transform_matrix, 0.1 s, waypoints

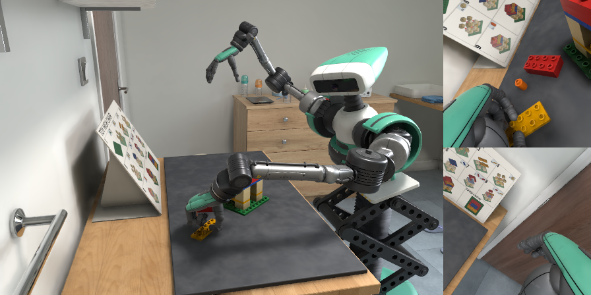R 541 -278 310, 0 -1 -100, 100 0 0, 96, tips 15 -12 123, 21 106 124, 4 106 125, -13 107 122, -28 104 102. L 708 365 14, 1 1 -100, -74 67 0, 7, tips 17 -31 106, 18 -62 108, 7 -43 71, -10 -40 64, -21 -39 57. Base. Camera 804 1152 513, -16 -93 -32, -98 18 -1
right matrix: -0.004 1.000 0.001 0.541 1.000 0.004 -0.006 -0.278 -0.006 0.000 -1.000 0.310; gripper: 0.096; thumb: 0.015 -0.012 0.123; index: 0.021 0.106 0.124; middle: 0.004 0.106 0.125; ring: -0.013 0.107 0.122; little: -0.028 0.104 0.102
left matrix: -0.672 -0.740 0.007 0.708 -0.740 0.672 0.006 0.365 -0.009 -0.001 -1.000 0.014; gripper: 0.007; thumb: 0.017 -0.031 0.106; index: 0.018 -0.062 0.108; middle: 0.007 -0.043 0.071; ring: -0.010 -0.040 0.064; little: -0.021 -0.039 0.057
base: 0.000 0.000 0.000

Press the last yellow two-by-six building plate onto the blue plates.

right matrix: 0.000 1.000 -0.001 0.541 1.000 0.000 -0.001 -0.278 -0.001 -0.001 -1.000 0.310
left matrix: -0.663 -0.749 0.002 0.709 -0.748 0.663 0.008 0.365 -0.007 0.004 -1.000 0.017; gripper: 0.000; thumb: 0.018 -0.043 0.101; index: 0.020 -0.051 0.102; middle: 0.007 -0.043 0.068; ring: -0.010 -0.040 0.061; little: -0.020 -0.040 0.054
